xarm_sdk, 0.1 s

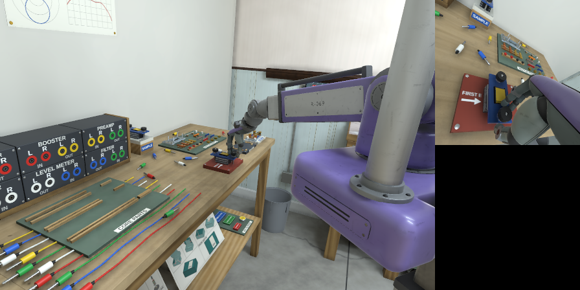R 664 73 68, -1 0 -100, 98 19 -1, 30, tips 15 25 122, 24 70 123, 7 70 122, -9 31 78, -18 32 70. Base. Camera -312 568 466, 87 -37 -32, -38 -92 5
arm.set_servo_cartesian([664.5, 73.0, 67.6, -179.2, -0.1, 100.7])
arm.set_gripper_position(278)
arm.move_thumb(15.1, 24.6, 122.0)
arm.move_index(23.9, 70.1, 123.2)
arm.move_middle(6.7, 70.0, 122.5)
arm.move_ring(-8.7, 31.3, 78.5)
arm.move_little(-18.0, 32.4, 70.0)
base.move(0.0, 0.0, 0.0)

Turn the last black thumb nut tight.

arm.set_servo_cartesian([666.5, 72.1, 68.2, -179.7, 0.0, 126.8])
arm.set_gripper_position(283)
arm.move_thumb(15.3, 24.3, 122.1)
arm.move_index(23.6, 71.2, 123.0)
arm.move_middle(6.2, 70.5, 123.0)
arm.move_ring(-8.7, 31.2, 77.9)
arm.move_little(-17.8, 32.9, 70.9)
base.move(0.0, 0.1, 0.0)
